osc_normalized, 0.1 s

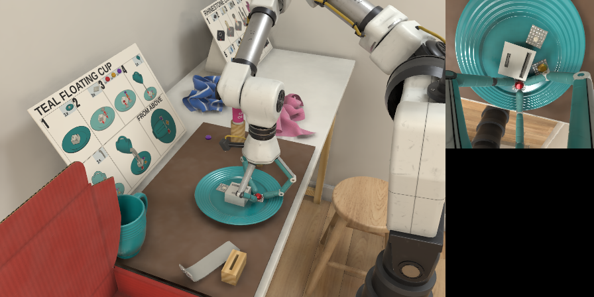R 356 -28 -1, 0 0 -100, -17 -98 0, 22, tips 0 -18 167, 15 8 167, -15 9 167. Base. Camera 106 698 689, 35 -74 -57, -90 -43 0

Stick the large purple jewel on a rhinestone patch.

[0.021, -0.006, 0.075, 0.000, 0.000, 0.000, 0.76, 0.000, 0.000, 0.000, 0.000, 0.000, 0.000, 0.000, 0.000, 0.000, 0.000, 0.000, 0.000]
